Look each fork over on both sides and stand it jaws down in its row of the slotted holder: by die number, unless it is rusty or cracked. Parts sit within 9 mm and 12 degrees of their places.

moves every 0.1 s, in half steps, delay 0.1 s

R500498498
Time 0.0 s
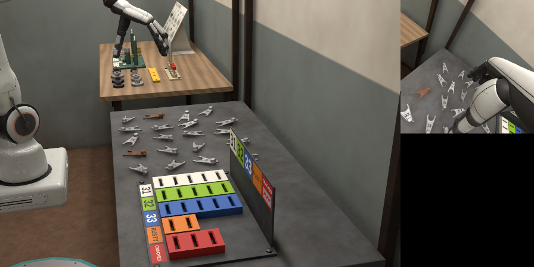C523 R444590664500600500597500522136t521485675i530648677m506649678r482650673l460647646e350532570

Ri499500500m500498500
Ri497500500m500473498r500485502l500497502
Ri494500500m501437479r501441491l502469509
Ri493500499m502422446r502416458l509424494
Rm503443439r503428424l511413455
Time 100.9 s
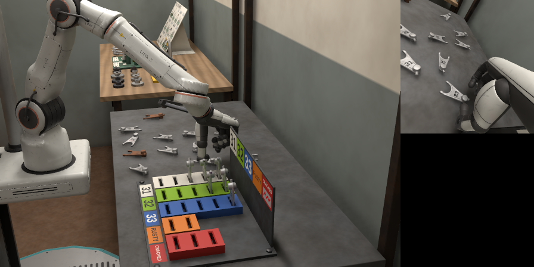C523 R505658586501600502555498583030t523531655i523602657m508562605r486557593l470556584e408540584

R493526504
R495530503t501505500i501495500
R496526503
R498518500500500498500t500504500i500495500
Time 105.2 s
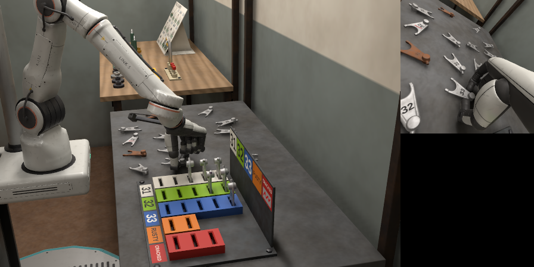C523 R480666587501600502535498594010t525544655i526587656m509564589r486561580l469559572e399537585

R500498500504498507500t499492501i498510500m500498506r500499502l501498504
R500496500505498517500t499491501i498511500m500499508r500497509l500498504
R502496500510498529500t499492500i498507500m500499508r500499507l501497509
R502498500512496538500t500500499i500501500m500500509r500499504
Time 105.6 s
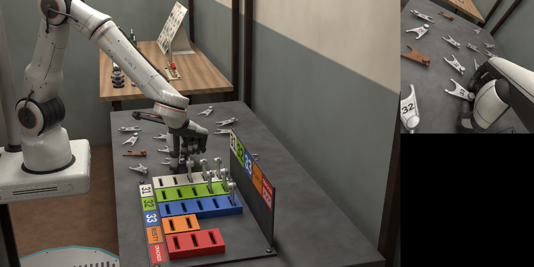C523 R479665588492600505533498594023t524536655i524597656m509562595r486558585l469557576e402538584

R502502500513496542500i500498500m500500508r500500503l501500505
R500502500512496540500t500504500m500500507r500500503l500500503
R500504500511496533500r500500503
R500506500507498523500t500501500r500500503l501500502
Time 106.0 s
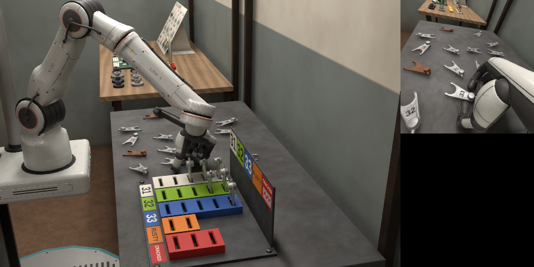C523 R478665588463592513531499595020t524537654i524596656m509562605r486558590l469556583e417546579

R498504500503498514500r500500503l501500502
hold
Rr500499502
Rt500500501
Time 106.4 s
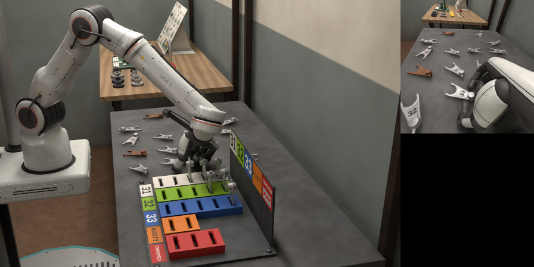C523 R478665588455588514530500595019t524538654i524595656m509562605r486558593l470556585e423551577

Rt500502501i500498501
R496502501502502498500t500504501i500496501
R496504501i500495500
R496506499t500503500i500495500
Rt500502500i501495500
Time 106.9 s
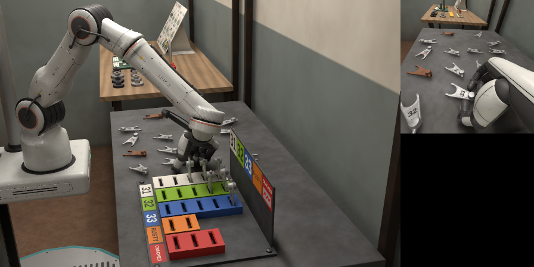C523 R478665588455588515531499595014t525541654i524592656m509562605r486557594l470556585e423551577

Ri501495500
Rt499502500i500495500
Rt499503500i500495500
Ri499500500
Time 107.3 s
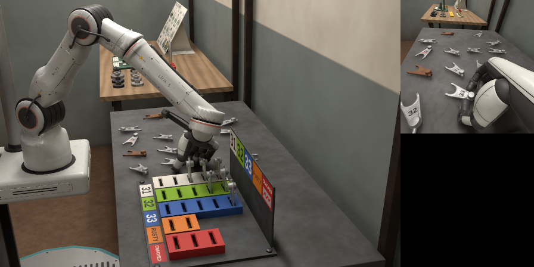C523 R478666588455588515531499595010t525543654i525586656m509562605r486557594l470556585e423551577

Rt499501500i500498499l500500499
Rt500505498i501495497m500500496r500500496l500500497
R498504502t500509497i502490496l501500496
Rm500500495r500500496l501501496
Rt500510497i502490496m500500495r500500496l501501496
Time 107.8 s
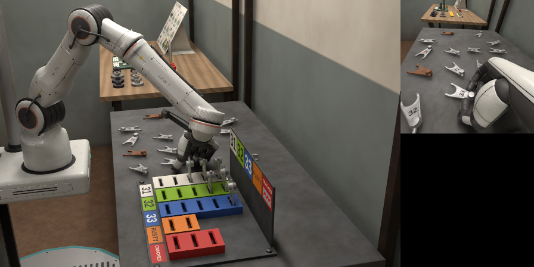C523 R478666587455588515531500595008t525544653i526585655m509562602r486557591l470556582e423551577

Rr500500496
R498500500t500511497m500500496r500501496l501501497
R497492495500500492500m500500496r500501496l500501497
R496478482501502484500m500500496r500501496l500501497
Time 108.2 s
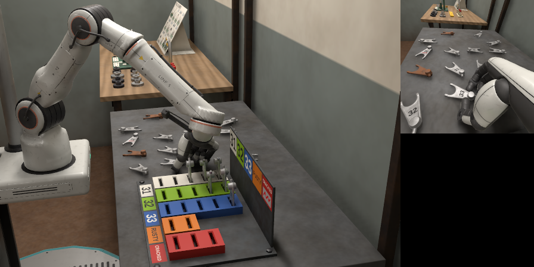C523 R478666587455588515531500595007t525545653i526584656m509562597r486557586l470557578e423551577

R494460460500504469500i501490496m500500496r500501496l500501497
R495446442497504456500t501507498i501493498m500500496r500501496l500501497
R494436430496506448500t501508497i501492497m500501496l500501497
R495434425494508448500t502509497i502491496r499502498
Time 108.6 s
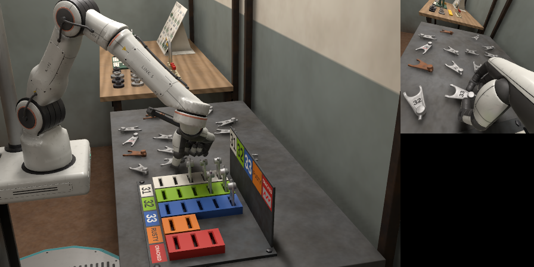C523 R478659580476596515532493595007t524545654i525584656m509562592r486559581l469559574e411544577

R493434422494510450500t502511496i502490495m500501498
R493438422496508450500r499502499
R494446420496506448500t502512496i502488495
R496454419494506448500
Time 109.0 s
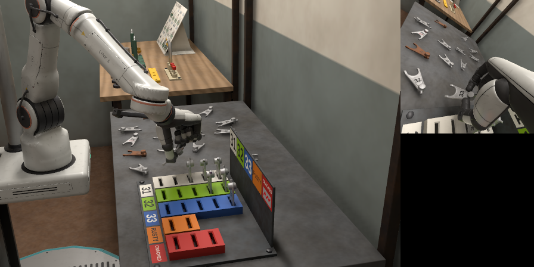C523 R479645563516598512533483593007t525545654i526584657m509564589r486560580l469559572e393536580

R498462419494506448500
R500466418494506448500
R502470416492506449500
R505474413490508449500
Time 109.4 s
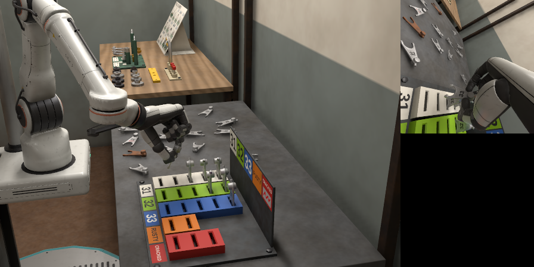C523 R481635545554584507529474592007t525545655i526584657m509564589r486561579l469559572e386535578

R511478412490508449500
R515480413490508449500
R520482416492508449500
R522482426492508451500
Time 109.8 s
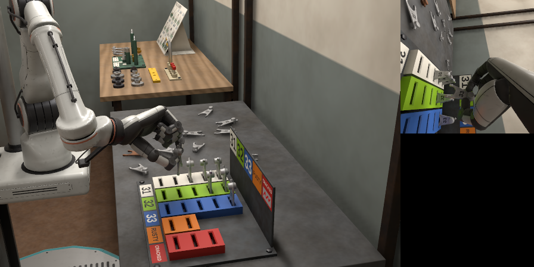C523 R484628525582557498523470592007t525545655i526584657m509564589r486561579l469559572e387538568

R516484446493506465500
R508488468496506478500
R504492487
hold
